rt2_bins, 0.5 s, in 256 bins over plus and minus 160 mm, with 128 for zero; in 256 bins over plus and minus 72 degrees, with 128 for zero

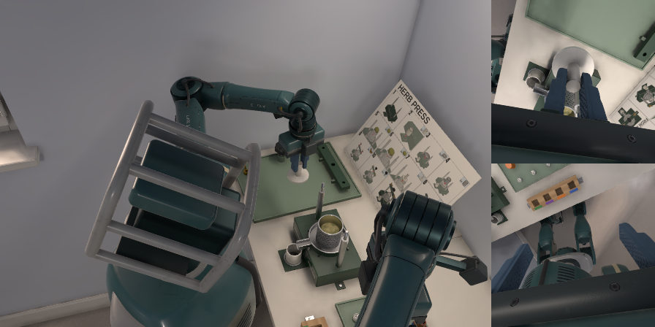R 327 -132 511, 0 0 -100, 0 -100 0, 110. L 306 432 219, 1 0 -100, 91 41 1, 17. Base. Camera 121 -436 1151, 3 69 -73, 100 -6 -1

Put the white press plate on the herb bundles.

0 128 128 128 128 128 128 0 163 61 164 128 128 123 238 128 128 128
